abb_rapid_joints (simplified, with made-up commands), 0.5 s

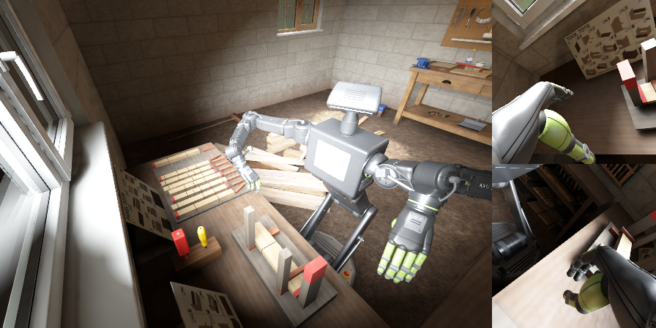R joints 81 75 -89 114 120 -69 -70, 344 -250 111, 0 1 -100, -20 98 1, 22, tips 14 28 124, 24 65 125, 7 66 125, -10 40 66, -21 39 60. L joints 8 110 23 117 95 -81 48, 386 382 361, 0 0 -100, -97 -26 0, 96, tips 15 12 123, 21 -106 124, 4 -106 125, -13 -107 122, -28 -104 102. Torso joints 411. Base. Camera 860 440 896, -46 -66 -59, -81 59 -3
T_ROB_R: MoveAbsJ [81.4,75.0,-88.6,114.2,120.1,-68.9,-70.4], v10, fine, tool0;
T_ROB_R: g_MoveTo 22.5;
T_ROB_R: Set_thumb [14.3,28.0,123.8];
T_ROB_R: Set_index [24.0,65.3,124.7];
T_ROB_R: Set_middle [6.5,65.7,125.1];
T_ROB_R: Set_ring [-9.8,40.4,65.9];
T_ROB_R: Set_little [-21.1,38.7,59.9];
T_ROB_L: MoveAbsJ [7.8,109.9,22.7,117.3,95.3,-81.3,47.7], v10, fine, tool0;
T_ROB_L: g_MoveTo 96.0;
T_ROB_L: Set_thumb [15.0,12.0,123.1];
T_ROB_L: Set_index [21.1,-105.6,124.2];
T_ROB_L: Set_middle [4.0,-106.2,125.3];
T_ROB_L: Set_ring [-12.6,-106.9,121.5];
T_ROB_L: Set_little [-28.2,-104.4,102.2];
Set_torso [410.8];
Set_base [0.0,0.0,0.0];

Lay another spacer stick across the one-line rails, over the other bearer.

T_ROB_R: MoveAbsJ [76.1,86.0,-87.0,101.5,124.3,-82.3,-97.4], v300, fine, tool0;
T_ROB_R: g_MoveTo 22.7;
T_ROB_R: Set_thumb [14.4,27.8,123.9];
T_ROB_R: Set_index [24.1,65.3,124.7];
T_ROB_R: Set_ring [-9.8,40.4,66.0];
T_ROB_R: Set_little [-20.9,38.6,59.9];
T_ROB_L: MoveAbsJ [7.7,110.0,22.8,117.3,95.3,-81.3,47.8], v10, fine, tool0;
